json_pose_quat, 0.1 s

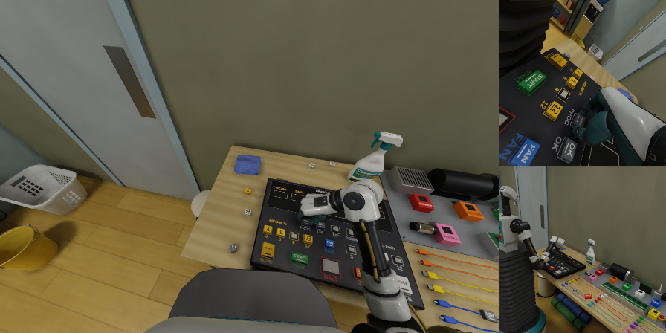R 345 -185 66, 1 2 -100, 17 99 2, 12, tips 15 27 124, 15 63 126, 6 45 63, -10 43 56, -22 42 51. Base. Camera 75 0 650, 67 4 -75, 5 -100 0
{"arm": {"position": [0.345, -0.185, 0.066], "rotation": [0.004, 0.084, 0.996, 0.009], "gripper": 0.012, "thumb": [0.015, 0.027, 0.124], "index": [0.015, 0.063, 0.126], "middle": [0.006, 0.045, 0.063], "ring": [-0.010, 0.043, 0.056], "little": [-0.022, 0.042, 0.051]}, "base": [0.000, 0.000, 0.000]}

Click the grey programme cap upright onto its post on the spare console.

{"arm": {"gripper": 0.000, "thumb": [0.015, 0.033, 0.123], "index": [0.016, 0.057, 0.125], "ring": [-0.010, 0.044, 0.056], "little": [-0.021, 0.041, 0.051]}}
